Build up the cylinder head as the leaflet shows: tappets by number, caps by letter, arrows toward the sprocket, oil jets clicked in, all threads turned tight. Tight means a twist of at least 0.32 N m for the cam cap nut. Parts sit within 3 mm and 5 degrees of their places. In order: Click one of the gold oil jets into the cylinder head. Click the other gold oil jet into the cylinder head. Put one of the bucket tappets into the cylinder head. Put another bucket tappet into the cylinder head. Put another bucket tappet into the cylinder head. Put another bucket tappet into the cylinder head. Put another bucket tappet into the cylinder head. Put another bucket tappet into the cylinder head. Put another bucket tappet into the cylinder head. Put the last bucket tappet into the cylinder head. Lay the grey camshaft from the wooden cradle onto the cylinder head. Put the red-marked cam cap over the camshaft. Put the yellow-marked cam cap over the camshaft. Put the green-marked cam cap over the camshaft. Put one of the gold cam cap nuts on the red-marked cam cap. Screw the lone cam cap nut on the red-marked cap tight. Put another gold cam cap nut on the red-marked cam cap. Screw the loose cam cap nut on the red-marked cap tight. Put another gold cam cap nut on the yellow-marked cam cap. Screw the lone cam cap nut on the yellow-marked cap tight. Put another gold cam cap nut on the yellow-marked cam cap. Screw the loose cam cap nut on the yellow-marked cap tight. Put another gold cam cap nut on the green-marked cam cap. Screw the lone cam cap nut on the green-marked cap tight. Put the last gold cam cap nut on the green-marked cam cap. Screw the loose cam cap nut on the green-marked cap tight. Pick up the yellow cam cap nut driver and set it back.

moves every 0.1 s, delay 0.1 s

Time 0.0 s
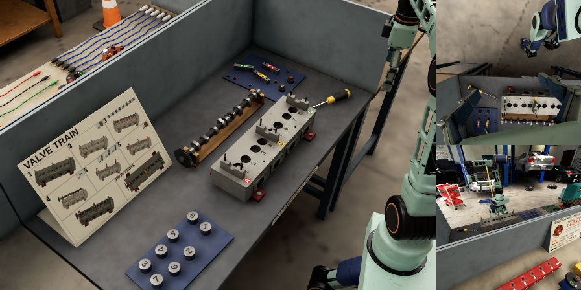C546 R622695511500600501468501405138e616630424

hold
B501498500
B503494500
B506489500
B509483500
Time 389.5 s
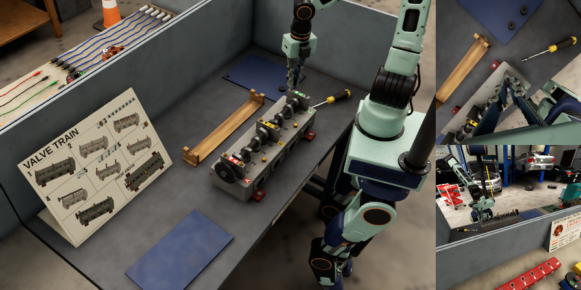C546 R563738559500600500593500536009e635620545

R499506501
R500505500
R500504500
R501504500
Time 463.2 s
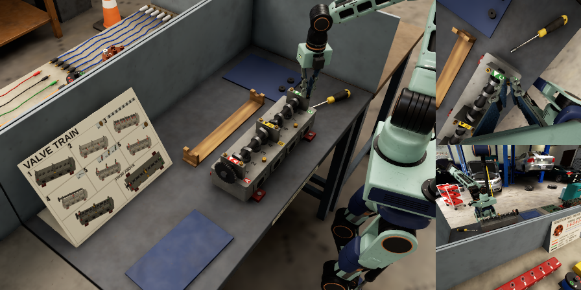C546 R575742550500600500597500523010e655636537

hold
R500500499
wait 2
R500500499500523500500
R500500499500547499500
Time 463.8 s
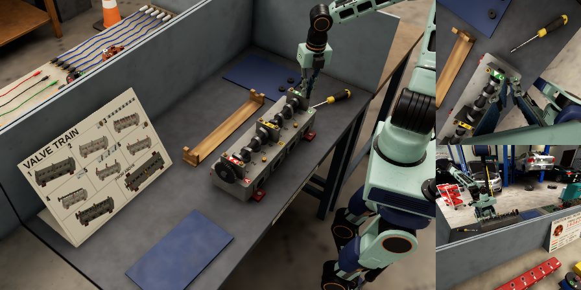C546 R575742550500600500598500519009e654634535

R500501499500555499500
R499501499500554499500e483481483
R499501499500554499500
R499501499500554499500
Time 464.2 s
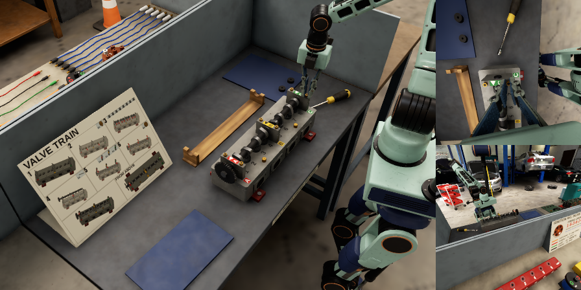C546 R575742550500600500580500440009e646625527

R499501499500555500500
R499501500500554500500e482487484
R499501500500554499500
R498501500500555499500
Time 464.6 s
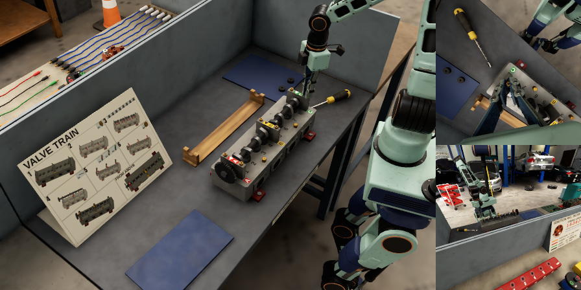C546 R575742550500600500509500400009e638619518

R498501500500554500500e484492487
R499501501500555500500
R499501501500554499500
R499501501501555499500e487496490
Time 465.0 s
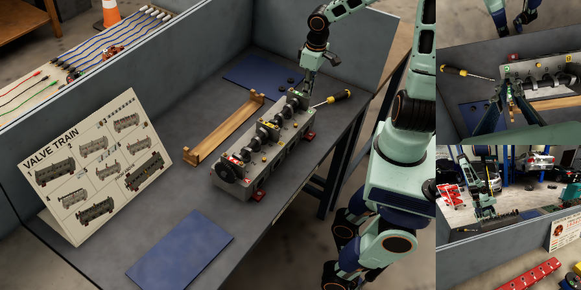C546 R575742550500600499432500427009e631615513

R499501501501555499500
R499501501500555500500
R500501502500554500500
R500501502501554499500
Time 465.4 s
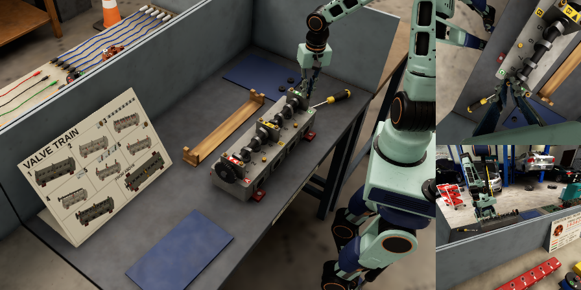C546 R575742550500600499400500501009e626614508

R500501502501555499500e492499495
R501501501500555499500
R501501501500554499500
R501501501500555499500
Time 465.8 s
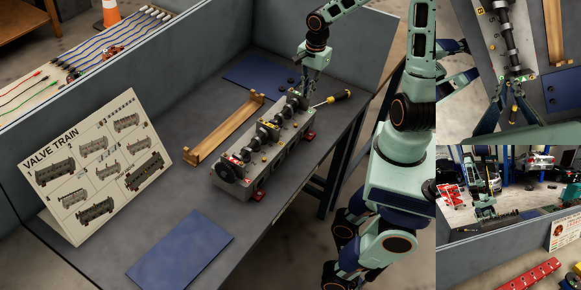C546 R575741550499600499434500575009e622613505

R501501501500554499500
R501501501500555498500e495500497
R501501501500555498500
R502501500501549499510
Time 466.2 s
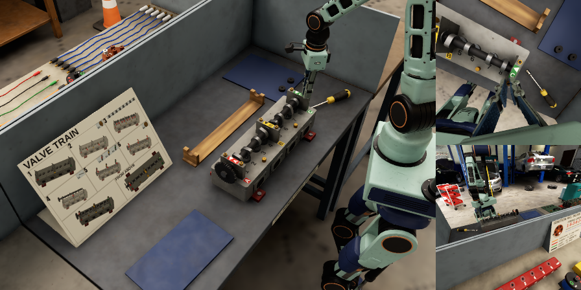C546 R574741550500600499512501599009e620613503

R502501500501519499507
R501501500500487499500
R499500500500463500500
R500500500500450501500e507500506
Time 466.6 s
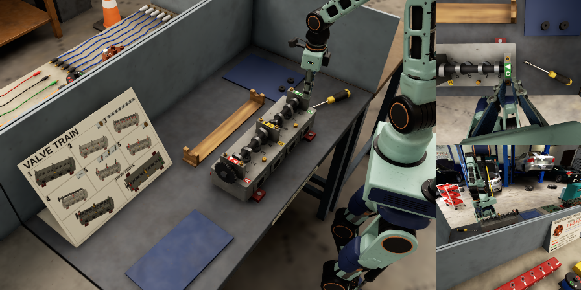C546 R575742550500600500525500597016e619613503

R501500500500445501500
R500500500499445500500
R499500500500445500500
R499500500500446501500e509502506
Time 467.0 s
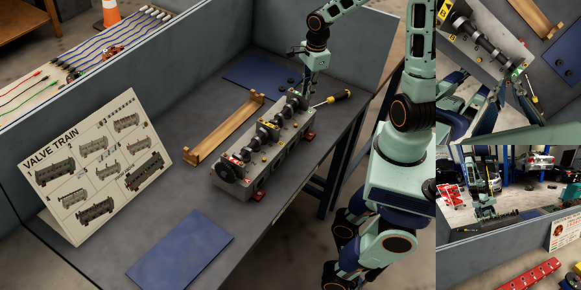C546 R575742550500600500445500584016e622613505

R501500499499445501500
R501500500499445500500
R499500500500445500500
R499500500500445501500e511503508
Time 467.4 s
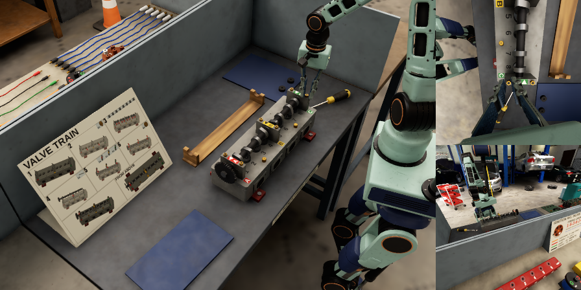C546 R575742550500600500400500505016e626614508

R500500500500445501500
R501500501500446501500
R500500500500446500500e513505512
R500500500500446500500
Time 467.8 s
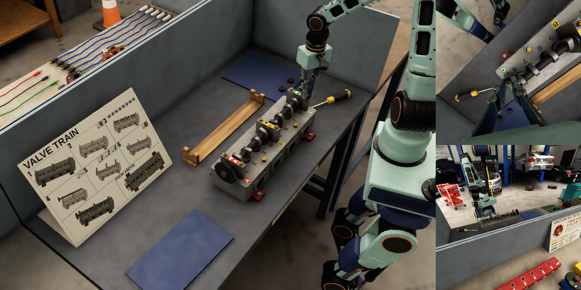C546 R575742550500600500423500437016e631616513

R500500500499446501500
R500500500499445501500
R500500500500445500500e517510515
R500500500500445500500
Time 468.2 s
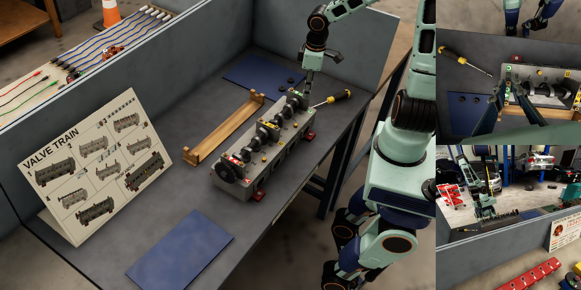C546 R575742550500600500495500400016e638619519

R500500500500445501500
R500500500500445501500e520515519
R500500500500446500500
R500500500500446500500
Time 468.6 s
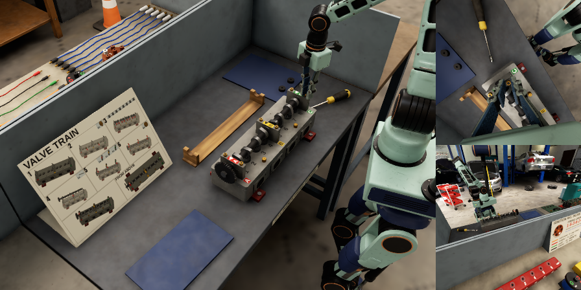C546 R575742550500600500571500430016e646625527

R500500500500445501500e519521520
R500500500500449501500
R500501501500469500500
R500501500500490500500
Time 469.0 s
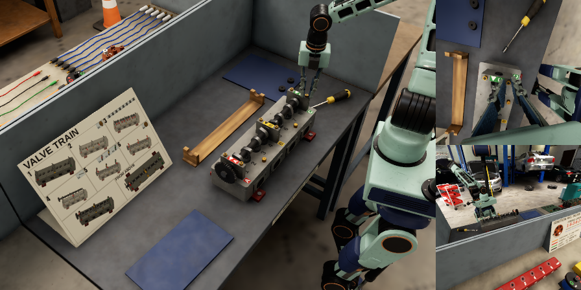C546 R575742550500600500600500499016e652633534

hold
R500500500500500500484
R500500500
hold
